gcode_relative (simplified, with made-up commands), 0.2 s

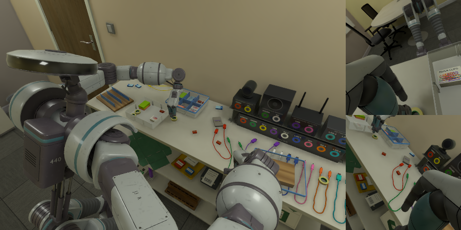R 392 -567 164, 1 -1 -100, 87 50 0, 19, tips 21 31 153, 23 86 155, 9 55 93. L 665 -35 62, 0 0 -100, 92 39 0, 2, tips 22 -42 153, 24 -73 155, 9 -54 93. Base. Camera -162 -666 943, 60 46 -65, 58 -82 -5

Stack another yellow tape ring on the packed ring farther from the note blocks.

T1 G91 G1 X0.0 Y0.0 Z0.0 A0.0 B0.0 C0.0 S18.8
T2 G91 G1 X-0.1 Y0.0 Z-2.8 A0.0 B0.0 C0.0 S2.0
